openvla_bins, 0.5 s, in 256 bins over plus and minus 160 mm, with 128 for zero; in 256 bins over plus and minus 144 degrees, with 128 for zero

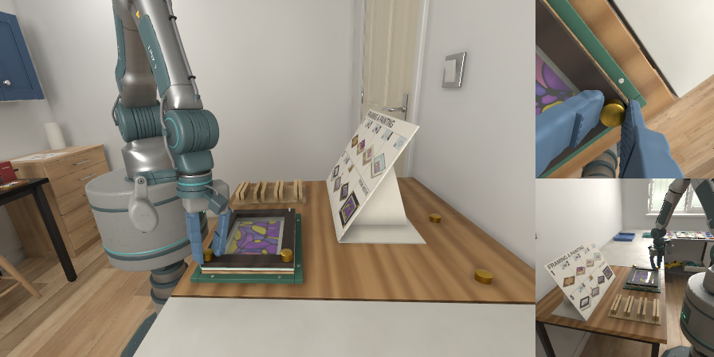R -134 155 519, 1 96 28, -87 14 -47, 23. Base. Camera 352, -8 -94 -32

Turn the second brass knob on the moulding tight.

127 126 135 131 164 140 0 128 128 128
